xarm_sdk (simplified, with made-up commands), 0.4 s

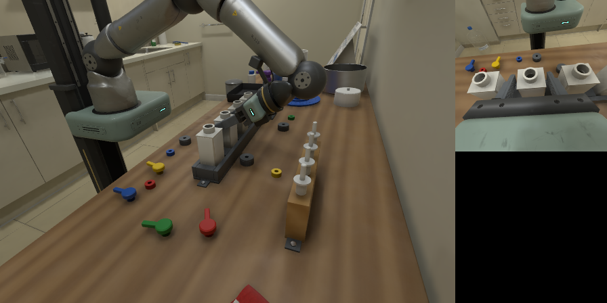R 492 -78 97, -87 2 -50, 2 100 -1, 65. Base. Camera 727 -604 330, -36 80 -49, 93 37 -7
arm.set_servo_cartesian([492.0, -78.2, 97.3, -178.7, -60.3, 177.4])
arm.set_gripper_position(500)
base.move(0.0, 0.0, 0.0)

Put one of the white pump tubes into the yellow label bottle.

arm.set_servo_cartesian([502.4, -80.7, 157.4, -179.0, -56.7, 177.7])
base.move(0.1, -0.1, 0.0)
